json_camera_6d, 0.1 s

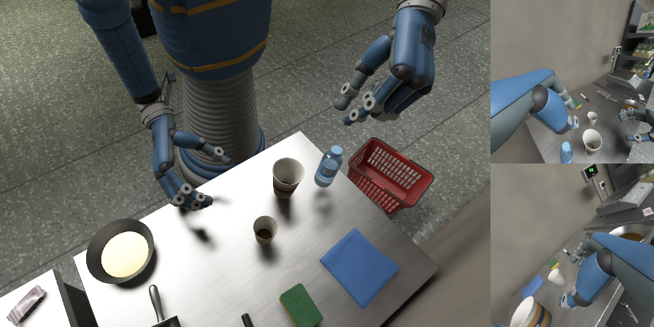R -86 42 786, 84 50 20, -35 78 -52, 105, tips 27 9 198, 37 140 200, 7 140 199, -22 141 194. L 228 -119 639, -54 61 58, -11 -73 67, 11, tips 27 -49 198, 29 -101 200, 11 -70 120, -19 -64 107. Camera 797, 2 -56 -83
{"right": {"position": [-0.086, 0.042, 0.786], "rotation": [0.418, -0.362, -0.833, -0.347, 0.784, -0.515], "gripper": 0.105, "thumb": [0.027, 0.009, 0.198], "index": [0.037, 0.140, 0.200], "middle": [0.007, 0.140, 0.199], "ring": [-0.022, 0.141, 0.194]}, "left": {"position": [0.228, -0.119, 0.639], "rotation": [-0.833, -0.300, -0.464, -0.109, -0.734, 0.670], "gripper": 0.011, "thumb": [0.027, -0.049, 0.198], "index": [0.029, -0.101, 0.200], "middle": [0.011, -0.070, 0.120], "ring": [-0.019, -0.064, 0.107]}}

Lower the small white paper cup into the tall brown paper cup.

{"right": {"position": [-0.123, 0.056, 0.759], "rotation": [0.469, -0.338, -0.816, -0.355, 0.774, -0.525], "gripper": 0.105, "thumb": [0.027, 0.009, 0.198], "index": [0.037, 0.140, 0.200], "middle": [0.007, 0.140, 0.199], "ring": [-0.022, 0.141, 0.194]}, "left": {"position": [0.186, -0.070, 0.643], "rotation": [-0.887, -0.314, -0.339, 0.006, -0.741, 0.671], "gripper": 0.011, "thumb": [0.027, -0.049, 0.198], "index": [0.029, -0.101, 0.200], "middle": [0.011, -0.070, 0.120], "ring": [-0.019, -0.064, 0.107]}}
